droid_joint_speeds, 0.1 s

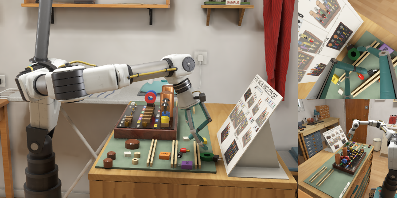R joints 117 56 -100 89 -93 71 27, 710 -275 77, 45 5 -89, -88 -11 -46, 80, tips 0 53 154, 37 21 200, -37 22 200. Torso joints 239. Base. Camera 610 -1574 527, -8 97 -23, 100 9 1

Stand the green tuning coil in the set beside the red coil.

[-0.09, -0.02, -0.02, -0.01, -0.05, -0.09, 0.02, 0.54, 0.000, 0.000, 0.000, 0.000, 0.000, 0.000, 0.000, 0.000, 0.000, 0.000, 0.000, 0.000, 0.00]
